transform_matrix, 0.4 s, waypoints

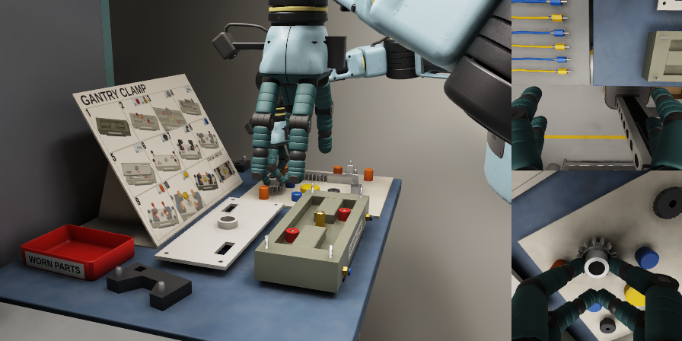R 534 -267 36, -8 4 -100, -42 -91 0, 20, tips 18 -18 130, 19 18 131, -19 6 126, -19 -6 126. L 343 300 238, 0 0 -100, 0 -100 0, 112, tips 19 66 131, 19 -66 131, -19 -66 131, -19 66 131. Base. Camera 200 834 370, 32 -91 -26, -94 -33 0
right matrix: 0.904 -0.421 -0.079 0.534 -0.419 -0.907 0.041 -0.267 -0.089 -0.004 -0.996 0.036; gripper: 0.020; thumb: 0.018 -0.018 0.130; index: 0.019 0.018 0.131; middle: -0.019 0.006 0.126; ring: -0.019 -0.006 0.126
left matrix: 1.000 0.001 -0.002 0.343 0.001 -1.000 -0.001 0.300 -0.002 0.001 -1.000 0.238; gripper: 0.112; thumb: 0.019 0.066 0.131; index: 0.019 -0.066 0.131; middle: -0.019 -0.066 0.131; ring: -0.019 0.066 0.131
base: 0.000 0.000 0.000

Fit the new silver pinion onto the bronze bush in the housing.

right matrix: 0.905 -0.417 -0.090 0.508 -0.415 -0.909 0.038 -0.226 -0.098 0.003 -0.995 0.096; gripper: 0.005; thumb: 0.018 -0.004 0.125; index: 0.019 -0.002 0.122; middle: -0.019 -0.002 0.123; ring: -0.019 0.002 0.123
left matrix: 1.000 0.001 0.000 0.342 0.001 -1.000 0.000 0.301 0.000 0.000 -1.000 0.238
